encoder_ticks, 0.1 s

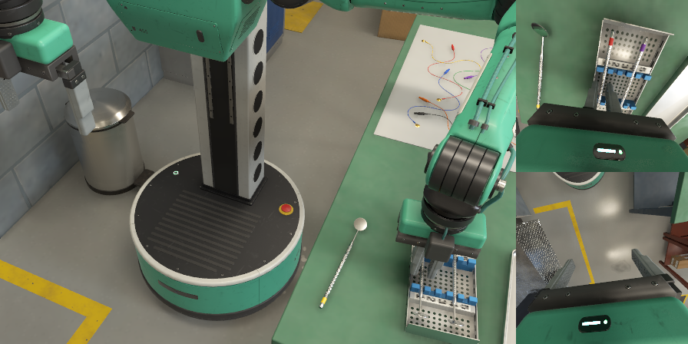R joints 98 -5 -65 64 86 -115 70, 599 115 284, 0 0 -100, 0 100 0, 110. L joints 17 97 -28 102 94 -78 17, 440 614 28, 0 0 -100, -14 99 0, 15. Torso joints 565. Camera 952 557 674, -65 -28 -70, -40 92 0
3161,1989,1310,2777,3029,736,2845,110,2243,3147,1725,3209,3114,1163,2245,15,565

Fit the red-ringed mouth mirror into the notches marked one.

3161,1989,1311,2777,3029,736,2845,110,2243,3149,1724,3210,3115,1166,2244,20,565
